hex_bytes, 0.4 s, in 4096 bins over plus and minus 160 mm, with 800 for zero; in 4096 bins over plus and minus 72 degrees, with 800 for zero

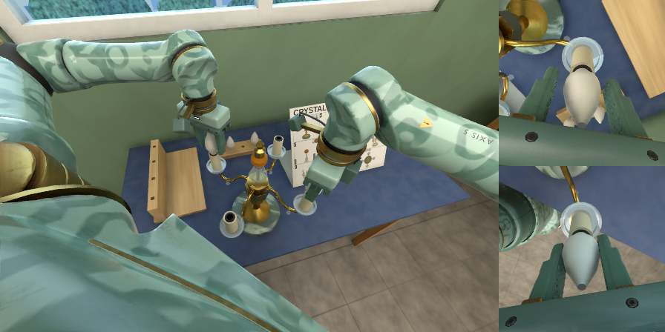R 143 348 208, 0 100 1, 56 -1 83, 33. L -99 350 341, 2 100 -1, -88 2 48, 49. Base. Head 34 52. Camera 628, 0 79 62, 100 0 0

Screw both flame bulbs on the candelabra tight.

8007FF8007F880280296D8008048028008008008D7800800800800800
